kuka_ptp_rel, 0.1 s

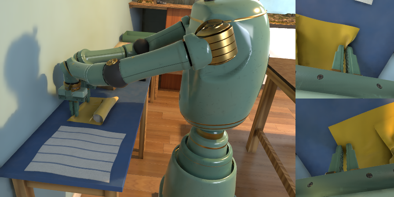R joints 69 0 -57 46 78 -107 -18, 605 -66 13, 1 -2 -100, -100 1 -1, 9. L joints 77 4 -79 46 96 -95 -21, 606 72 13, 1 0 -100, 100 -1 1, 6. Torso joints 265. Base. Camera 212 940 555, 8 -89 -44, -99 -12 6

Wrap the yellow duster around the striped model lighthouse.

R: PTP_REL {A1 -0.19, A2 0.17, A3 0.00, A4 0.55, A5 0.08, A6 -0.26, A7 0.38}
R: GRIP(6.5)
L: PTP_REL {A1 -0.06, A2 0.14, A3 0.02, A4 0.30, A5 0.19, A6 -0.22, A7 0.23}
L: GRIP(9.5)
